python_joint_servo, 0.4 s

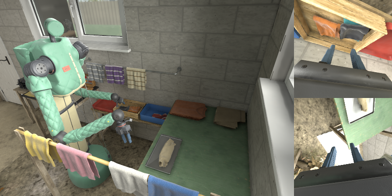R joints 19 19 -20 106 5 -101 -62, 772 -258 1011, 36 -21 -91, 92 -10 39, 41. L joints -34 0 14 117 -30 -77 -92, 285 492 774, 0 62 -79, -100 -6 -5, 46. Torso joints 945. Base. Camera 1306 -1072 1974, -34 78 -53, 93 37 -6
right.servo_j([0.326, 0.327, -0.347, 1.846, 0.089, -1.755, -1.090])
right.gripper.move(0.041)
left.servo_j([-0.587, -0.001, 0.246, 2.046, -0.527, -1.352, -1.604])
left.gripper.move(0.046)
torso.move(0.945)
base.move(0.000, 0.000, 0.000)

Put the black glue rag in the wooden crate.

right.servo_j([0.472, 0.459, -0.528, 1.820, -0.106, -1.831, -0.779])
left.servo_j([-0.589, -0.001, 0.247, 2.049, -0.526, -1.353, -1.605])
torso.move(0.944)
